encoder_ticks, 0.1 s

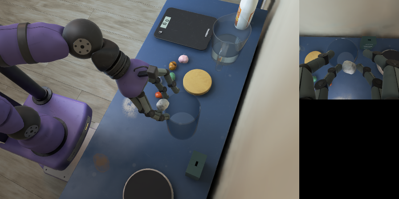R joints -72 -4 -43 105 151 -48 -46, 529 150 217, 62 -2 -78, -3 -100 0, 58, tips 18 -37 147, 18 36 147, -18 24 152, -18 -24 152. Torso joints 321. Camera 635 -64 755, -25 35 -90, 93 33 -12
1228,1999,1559,3237,3765,1505,1524,58,18,-37,147,18,36,147,-18,24,152,-18,-24,152,321

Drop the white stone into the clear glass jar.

1253,2084,1528,3173,3862,1538,1444,58,18,-37,146,18,37,147,-18,20,151,-18,-20,152,321
